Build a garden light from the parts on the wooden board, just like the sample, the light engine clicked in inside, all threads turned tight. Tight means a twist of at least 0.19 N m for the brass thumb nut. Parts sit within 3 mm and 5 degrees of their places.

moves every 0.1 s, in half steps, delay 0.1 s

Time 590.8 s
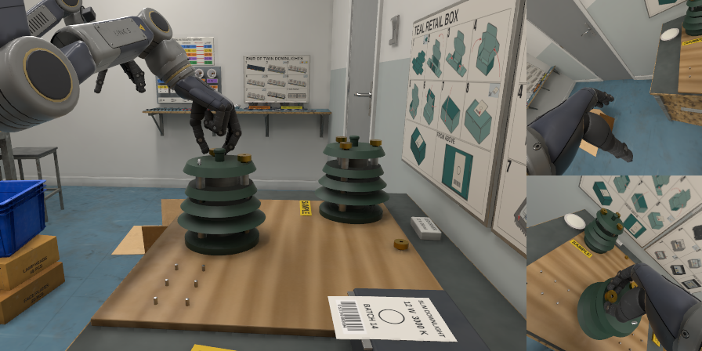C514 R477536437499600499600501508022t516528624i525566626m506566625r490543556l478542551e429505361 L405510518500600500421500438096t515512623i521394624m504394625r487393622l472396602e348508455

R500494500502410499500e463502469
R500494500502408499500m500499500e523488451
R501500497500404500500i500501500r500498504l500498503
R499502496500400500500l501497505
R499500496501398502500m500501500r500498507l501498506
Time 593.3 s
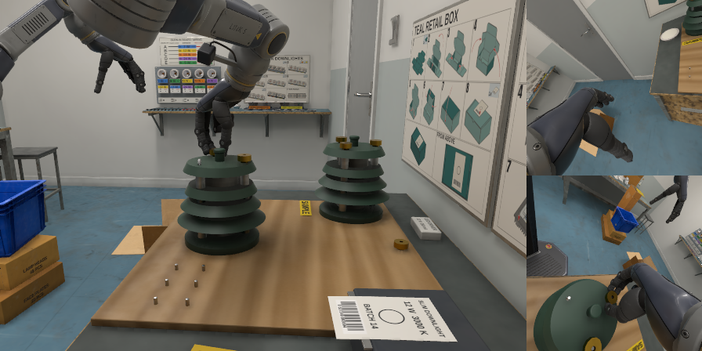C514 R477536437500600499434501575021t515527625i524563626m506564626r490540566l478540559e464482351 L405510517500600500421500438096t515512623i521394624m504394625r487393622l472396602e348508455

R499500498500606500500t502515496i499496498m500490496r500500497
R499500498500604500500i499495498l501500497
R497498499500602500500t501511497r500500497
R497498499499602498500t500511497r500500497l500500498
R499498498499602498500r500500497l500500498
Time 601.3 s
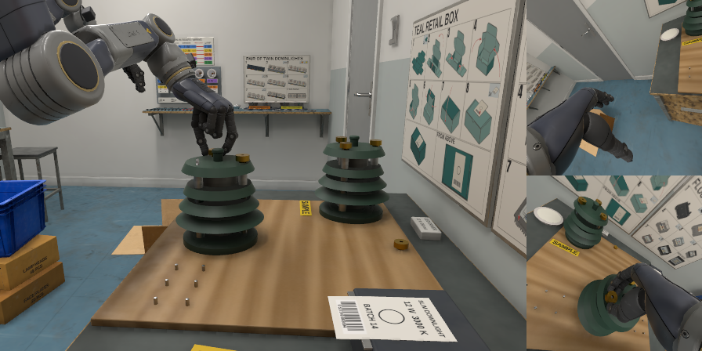C514 R477537437501600500596499472016t510530624i524561625m506561625r490543556l478542551e437503369 L405510517500600500421500438096t515512623i521394624m504394625r487393622l472396602e348508456

R498504504500532500500m500488494
Rt515521493i497491496m500490495
R499504503501504502500t514519494i497491497
Rt506518494i497492497m501490495
Rt505515496i498492498m501491497
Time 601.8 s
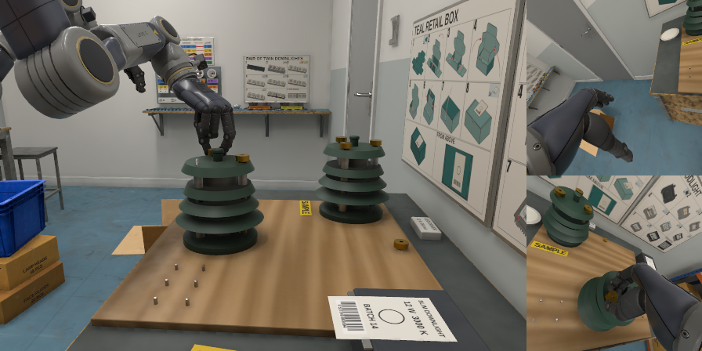C514 R476537437500600500589500454015t518531624i524561625m505561625r490543556l478542551e439501374 L405510518500600500421500438096t515512623i521394624m504394625r487393622l472396602e348508456

R498498501t502505499i499497499m500497499
R498496501t500499500i500501500m499500500
R500496500t500498500i500502500m499502500
Rt500497500i500503500m500503500
Rt500496500i500504500m500504500
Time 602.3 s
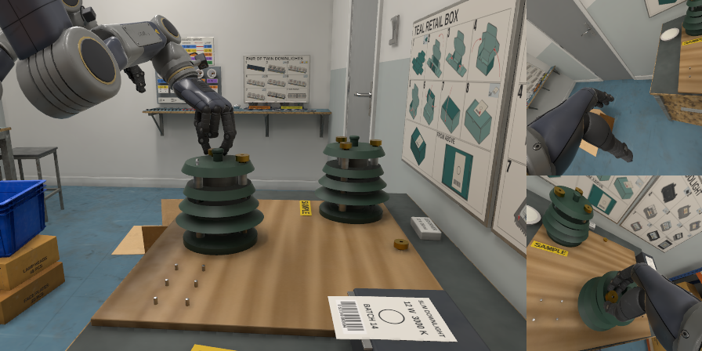C514 R477536437500600500588500453019t517529625i524563625m504563626r490543556l478542551e440501374 L405510518500600500421500438096t515512623i521394624m504394625r487393622l472396602e348508456

hold
Ri500501500
Rt499500500i500501500m501501500r500500503l500499501
R499500498500498500500r500498506l501498505
R498498497500490500500t498501500m502501500r500499503l500499504
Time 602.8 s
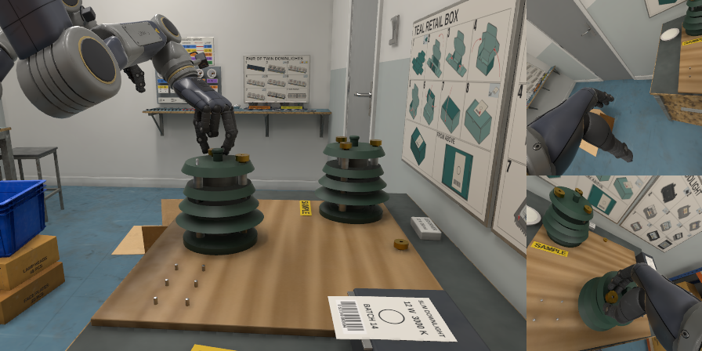C514 R477536438500600500588500453026t517525625i524567625m504567626r490543557l478541551e440501375 L405510518500600500421500438096t515512623i521394624m504394625r487393622l472396602e348508455

R498498497500454500500i499501500r500498505l500499503
R498498497500418500500t499500500r500498503l500500502e453518433
R498496497500406500500r500498503
R496494498500408500500r500500502l500500502e421518446
R497494499502438499500r500500502
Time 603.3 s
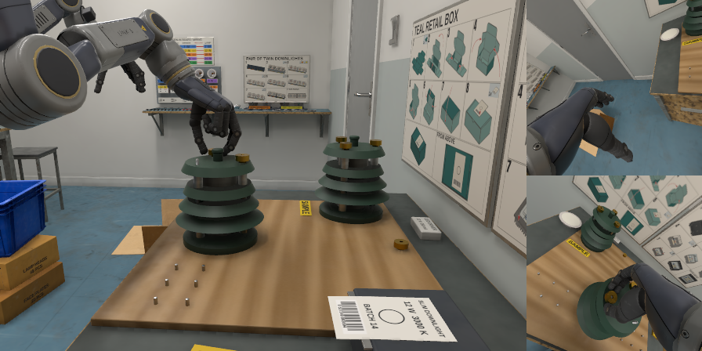C514 R477536437499600499600501503027t515526625i524568625m506568626r490540564l478540556e430505363 L405510517500600500421500438096t515512623i521394624m504394625r487393622l472396602e348507455

R500496500503474498500l500500502
Rr500500501
Rl501500501
R499500498t500502500i500499500m500497500l501499501
R499502498t500506500i500495500m500494500
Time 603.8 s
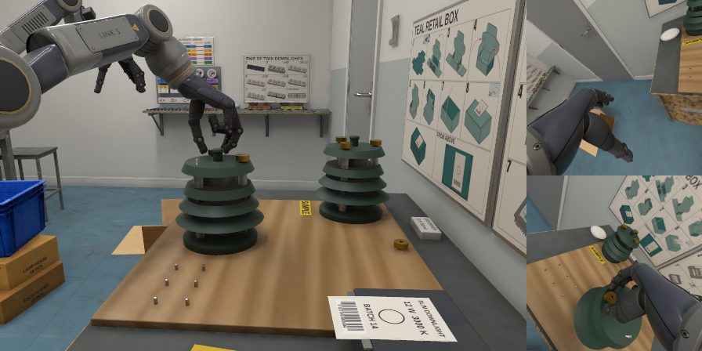C514 R477535437500600500595500532027t515526625i523568625m506568626r490540566l478540559e421506359 L405510518500600500421500438096t515512623i521394624m504394625r487393622l472396602e348508455

R499504498
R500504500t500502500i500495500m500495499
Rt500504499i500499500m500497499
R499502498500504500500t502521493i499492497m499489495r500500498l500500499
R499504498500510500500t504536484i498485494m499483492r500500497l501500497
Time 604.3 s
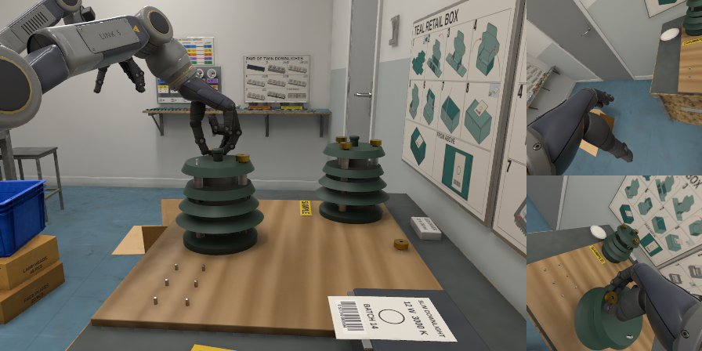C514 R477536438500600500595500531020t515528625i523563625m506563626r490540566l479539560e422506359 L405510517500600500421500438096t515512623i521394624m504394625r487393622l472396602e348508455

R499506498500524500500t505541480i497482493m499480490
R499506498500538500500t506542478i497483493m499479489r500500497l501501497
R502506499498546501500t506540479r500500497l501500497
R503504498498548501500t508538481m502480490
R505504497500536500500t510535483i497484493m506483491r500500497l500500498
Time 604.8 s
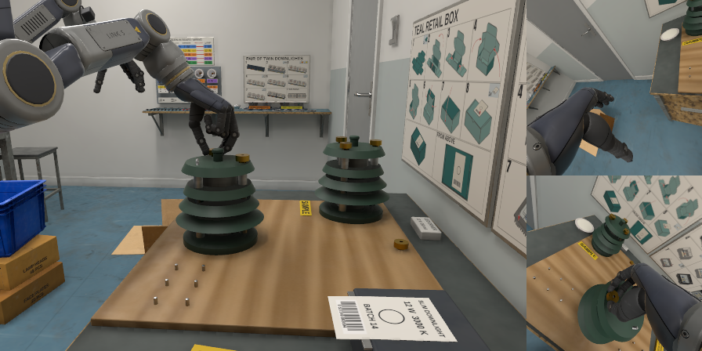C514 R476537438500600500600500506012t511533623i523561624m499561624r490540562l479539555e429505362 L404510518500600500421500438096t515512623i521394624m504394625r487393622l472396602e348508455

R502504496500518500500t512533485i498487495m505483492l500500498
Rt512530487i497489496m501484493r500501497
Rt512527490i497490497m501485494l500501498
Rt512523491i497492497m500487494
R502504496500520500500t512521493i497492497m500488495r499501499
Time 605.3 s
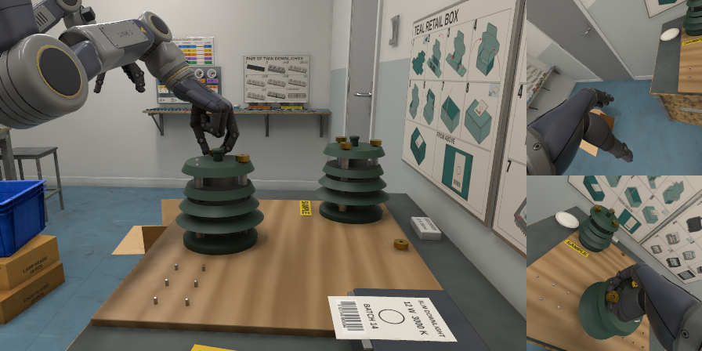C514 R476536438500600500600500490014t509532623i524560624m506563625r491540558l479539552e433504366 L404510517500600500421500438096t515512623i521394624m504394625r487393622l472396602e348508455

R501504497500548500500t512520493i497492497l500501499
R500502500500544500500t512522492i498490496r500501499
Rt514527490i498488496m499486494r500501499l500501499
Rt515531487i498487495m499483492r500502499
Rt516534485i497486495m499482492
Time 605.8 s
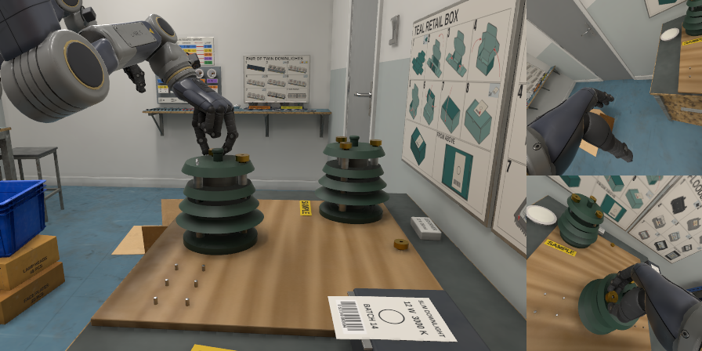C514 R477537438500600500594500466016t509531623i524561624m507563625r490542556l478541551e437502371 L405510518500600500421500438096t515512623i521394624m504394625r487393622l472396602e348508456

Rt515531487i497487495m498484493
R500500500t507514496i498494498m498492497r500499500
R500496500t500499500i501500500m499500500
Rt500498500i501502500m501502500
R499496498500502500500t501497500i500503500m501503500
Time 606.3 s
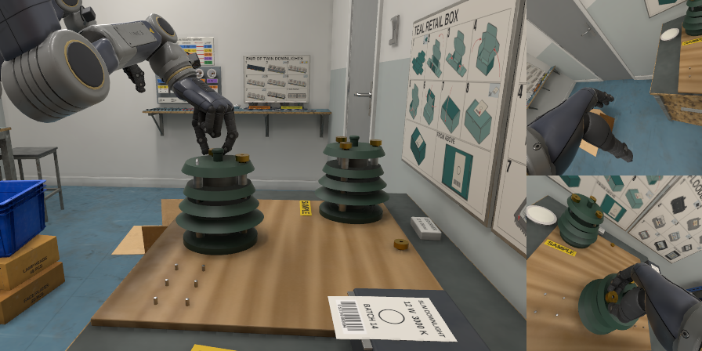C514 R477536438500600500594500466017t508530623i524561624m506563625r490542556l478542551e437502371 L405510518500600500421500438096t515512623i521394624m504394625r487393622l472396602e348508455

Rt502497500i500504500m500503500
Ri500502500
hold
Rt503499501i500501501m500501500r500498503l501498502
R499500498500496500500t504499501i500502501r500499506l500498505e507498496
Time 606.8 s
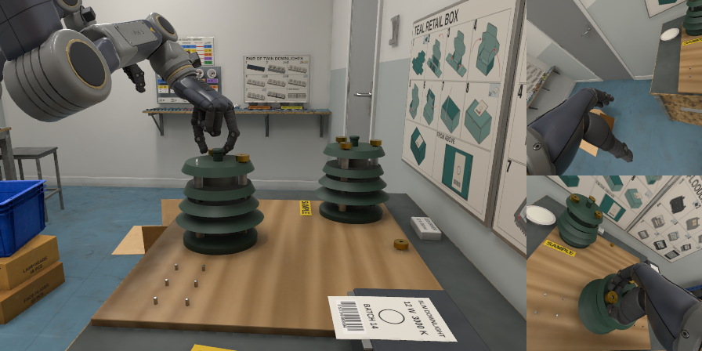C514 R477536438500600500594500466025t509526623i524565625m507567626r490542556l478541551e438502372 L405510518500600500421500438096t515512623i521394624m504394625r487393622l472396602e348508455

R499498498500470500500t505500501r500499505l500499504
R498496497500438500500l500499506
R497496495501420502500i499501500r500500502
R498496497501416502500t501500500r500500502l501500504e428516449
R497496499502414499500r500500502
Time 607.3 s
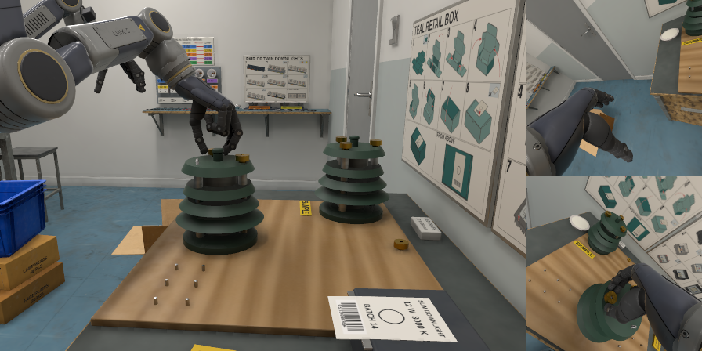C514 R477536437499600499599501513026t514526624i524567625m507568626r490540562l478539558e430505363 L405510517500600500421500438096t515512623i521394624m504394625r487393622l472396602e348508455

R500494500502416499500r500500502e449506474
R500494500501442497500r500500502
R501496497501476497500r500500502
R499500498
hold
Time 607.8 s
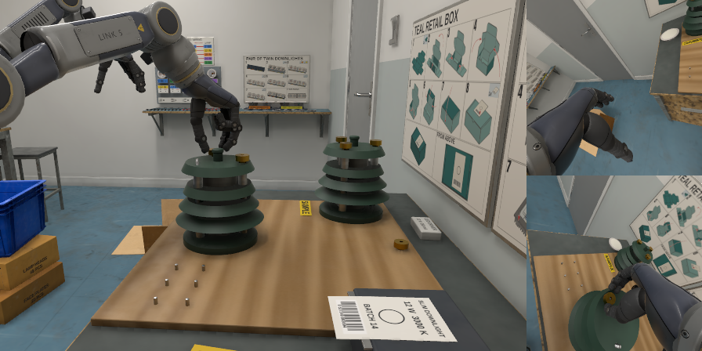C514 R477535438501600500580500560027t515526624i523567625m507568626r490540565l479539560e419506356 L405510518500600500421500438096t515512623i521394624m504394625r487393622l472396602e348508455

hold
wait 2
R499500496
hold
hold
R498506497t500502500i500498500m500498500
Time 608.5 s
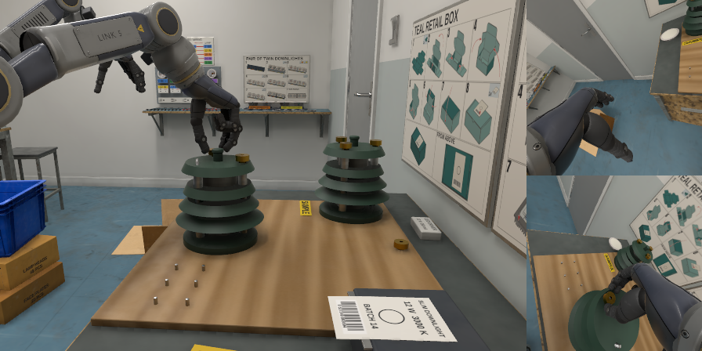C514 R477535437500600500580500560027t515526624i523567625m507568626r490540566l479539560e418507357 L405510518500600500421500438096t515512623i521394624m504394625r487393622l472396602e348508455

R497510495t500505500i500495500m500494500
R498508497t500505500
Rt500501500i500495500m500495500
R499502498500504500500t501512496i500495498m499495497r500500499l500500499
R499504498500512500500t504529489i498487495m499488494r500500497l500500497
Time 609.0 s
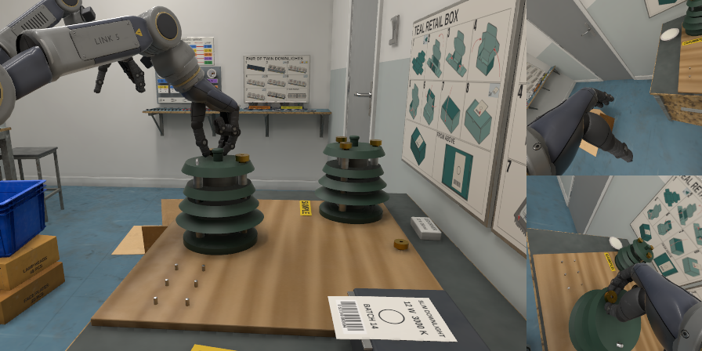C514 R477536437500600500580500560020t514528625i523563626m507563626r490540566l479539560e416507357 L405510517500600500421500438096t515512623i521394624m504394625r487393622l472396602e348508455

R499506498500528500500t506542479i497481492m499482490
R498506497500540500500t507542478i497481492m499481490r500500497
R499506498498548501500t509542478i497480492m498480490r500500497l501501498
R499504498498548501500t512540480l501501498
R499504498500530500500t514536483i496483493m498480490r500500497l501501498
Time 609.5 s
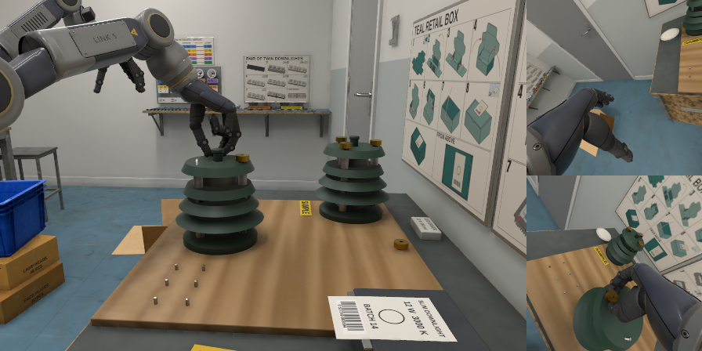C514 R477537437500600500594500535014t508533623i525561624m507563625r490540562l479540556e419507359 L404510518500600500421500438096t515512623i521394624m504394625r487393622l472396602e348508455

Rt516528488i496487495m502488494r500500497l500500498
Rt517524491i496489496m502491496l500500498
R499502498t517522493i497490497m500492497r500501497l500500498
R499504498498506501500t517519494i497490497m500493497l500500498
R499504498498522501500t517518494l500501498
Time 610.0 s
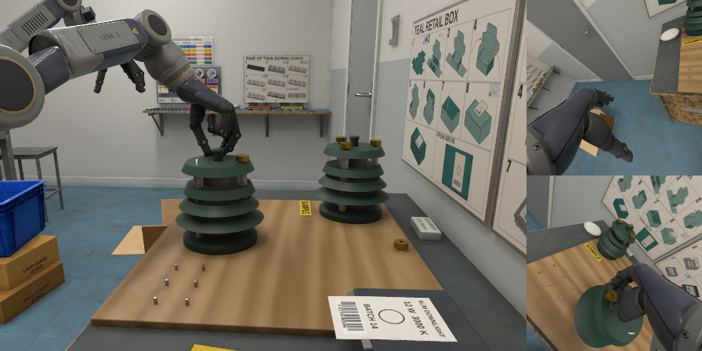C514 R477537437501600500597499523013t508533623i525562625m506560624r491540558l479540553e422506360 L405510517500600500421500438096t515512623i521394624m504394625r487393622l472396602e348508455

R500504500501536502500t517517494i496490497m500493497r499501499
R500504500501528502500t517517495l500501499
R499504498t518522492i496488496m499491496r499502499
Rt512527489i497486495m500488495
Rt512529488i497485494m500487494
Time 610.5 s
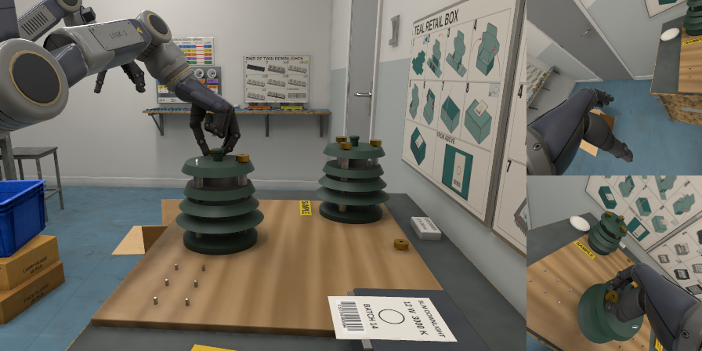C514 R477537437500600500600500505016t513531624i524562625m506562625r490542556l478542551e428505362 L405510518500600500421500438096t515512623i521394624m504394625r487393622l472396602e348508455

Rt509523492i497488496m500490496
R501500497t503508498i498496499m500496499
R501496497t500499500i499501500m500501500r500499500
Rt500498500i500503500m500502500
Rt501497500i500503500m500504500
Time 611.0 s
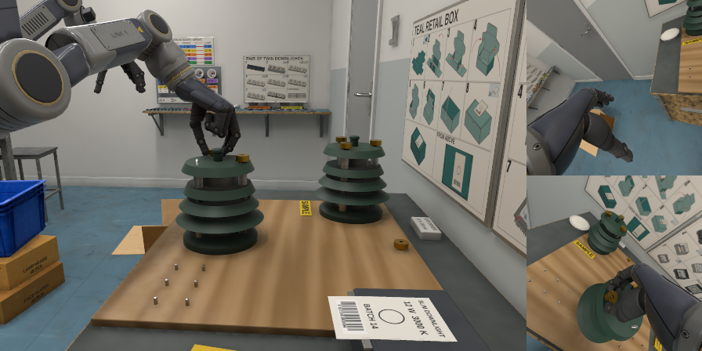C514 R477537437500600500600500505019t514529624i524563625m506562625r490542556l478542551e429505362 L405510518500600500421500438096t515512623i521394624m504394625r487393622l472396602e348508455

Rt501498500i500503500
Rt501498500r500501500
Rm500501500r500500501l500499501
Ri500501500m500501500r500499504
Rm500502500r500498507l500499504
Rl501498505
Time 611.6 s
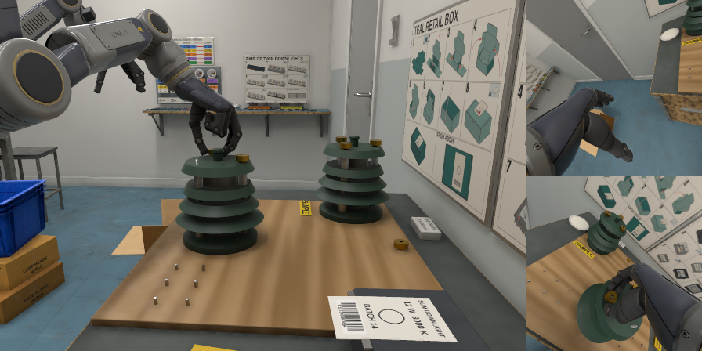C514 R477536437500600500600500504026t515526624i524567625m506566625r490542557l478541551e429505362 L405510518500600500421500438096t515512623i521394624m504394625r487393622l472396602e348508455

Rl501499505
Ri499501500r500500502
Rr500500502l500500503
Rr500500502l500500502
R499498498r500500502
Rl501500501
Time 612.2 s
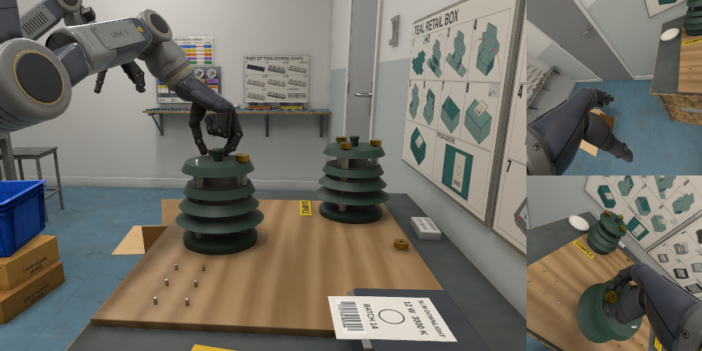C514 R477536437500600500600500504027t515526624i523568625m506568625r490540565l478539559e429505362 L405510518500600500421500438096t515512623i521394624m504394625r487393622l472396602e348508455

hold
hold
R497492499
R497482499
R499476498
R499476498
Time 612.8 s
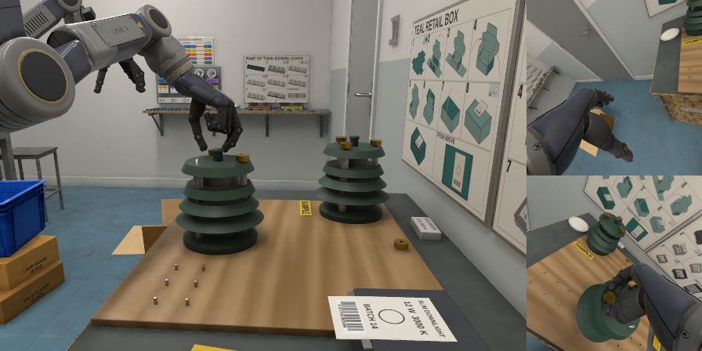C514 R477534437500600500600500504027t515526624i523568625m506568625r490540566l479539559e430505363 L405510518500600500421500438096t515512623i521394624m504394625r487393622l472396602e348508455

R499482498e520494501
R499490498
hold
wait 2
L499500498
Re506504501 L499506498e501506502
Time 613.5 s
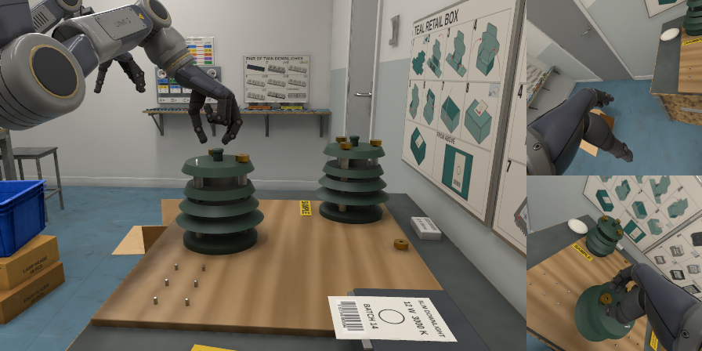C514 R477531437500600500600500504027t515526624i523568625m506568625r490540566l479539559e433504363 L405510518500600500421500438096t515512623i521394624m504394625r487393622l472396602e348508455

R499498498e509512503 L499512498e501514502
Re515516504 L497518499e501520502
Re519520507 L497524499e501526502
Re522524507 L499530498e501532502
Re525526510 L499532498e503536501
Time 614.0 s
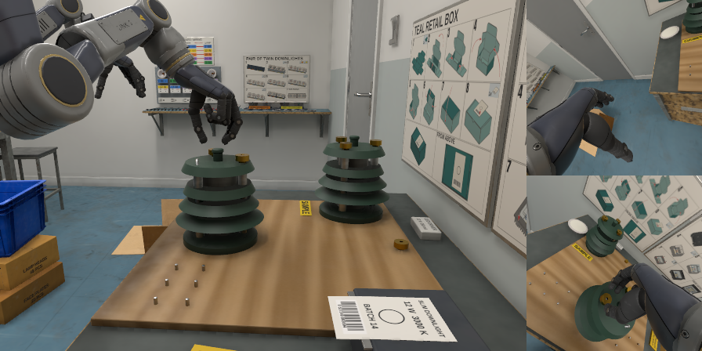C514 R477531437500600500600500504027t515526624i523568625m506568625r490540566l479539559e435507364 L405515518500600500421500438096t515512623i521394624m504394625r487393622l472396602e348512455

Re527528511 L499534498e503538501
Re528528513 L499538498e501540502
Re529528515 L499540498e501540502
Re529528515 L499538498e501540502
Re527526516 L498536497e501538502
